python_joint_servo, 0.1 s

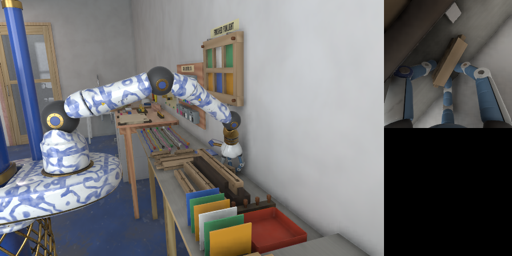R joints 7 67 16 63 8 44 -24, 694 92 823, 14 34 -93, 94 24 23, 35, tips 0 -34 146, 18 11 146, -18 10 147. Torso joints 565. Base. Camera 231 -914 1263, 27 94 -22, 96 -29 -4
arm.servo_j([0.129, 1.168, 0.274, 1.091, 0.146, 0.763, -0.416])
arm.gripper.move(0.035)
arm.move_thumb(0.000, -0.034, 0.146)
arm.move_index(0.018, 0.011, 0.146)
arm.move_middle(-0.018, 0.010, 0.147)
torso.move(0.565)
base.move(0.000, 0.000, 0.000)

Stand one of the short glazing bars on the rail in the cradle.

arm.servo_j([0.117, 1.180, 0.264, 1.065, 0.139, 0.793, -0.408])
arm.gripper.move(0.037)
arm.move_thumb(0.000, -0.039, 0.146)
arm.move_index(0.018, 0.010, 0.146)
arm.move_middle(-0.019, 0.010, 0.147)
